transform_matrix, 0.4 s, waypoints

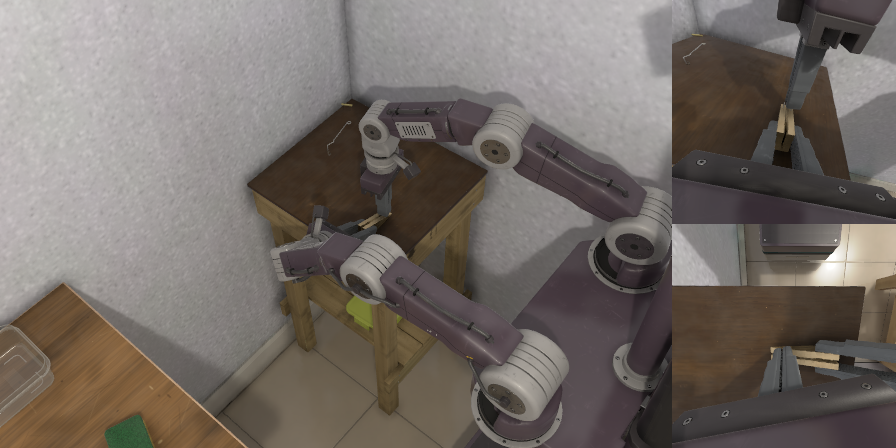R 560 -74 798, 0 -1 -100, -23 97 0, 1. L 565 -13 782, 4 -87 -49, -100 -4 0, 21. Camera -143 733 2053, 47 -43 -77, -74 -66 -8
right matrix: -0.973 -0.232 -0.005 0.560 -0.232 0.973 -0.005 -0.074 0.006 -0.004 -1.000 0.798; gripper: 0.001
left matrix: 0.021 -0.999 0.037 0.565 -0.494 -0.042 -0.869 -0.013 0.869 0.000 -0.494 0.782; gripper: 0.021

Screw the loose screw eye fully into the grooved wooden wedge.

right matrix: -0.810 0.586 -0.006 0.561 0.586 0.810 -0.003 -0.073 0.003 -0.006 -1.000 0.798; gripper: 0.000
left matrix: 0.025 -0.999 0.034 0.564 -0.500 -0.042 -0.865 -0.014 0.866 0.005 -0.500 0.780; gripper: 0.001
